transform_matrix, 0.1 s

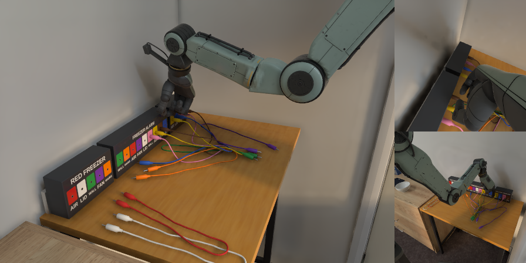R 695 -15 96, 23 39 -89, 5 -92 -39, 6, tips 22 38 128, 24 74 130, 8 53 89, -13 48 80. Camera 131 798 494, 44 -80 -41, -88 -48 0
matrix: 0.972 0.047 0.230 0.695 -0.047 -0.921 0.387 -0.015 0.230 -0.387 -0.893 0.096; gripper: 0.006; thumb: 0.022 0.038 0.128; index: 0.024 0.074 0.130; middle: 0.008 0.053 0.089; ring: -0.013 0.048 0.080

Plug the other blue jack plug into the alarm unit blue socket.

matrix: 0.972 0.051 0.229 0.694 -0.041 -0.924 0.380 -0.011 0.231 -0.379 -0.896 0.095; gripper: 0.007; thumb: 0.022 0.037 0.128; index: 0.024 0.075 0.130; ring: -0.013 0.048 0.079
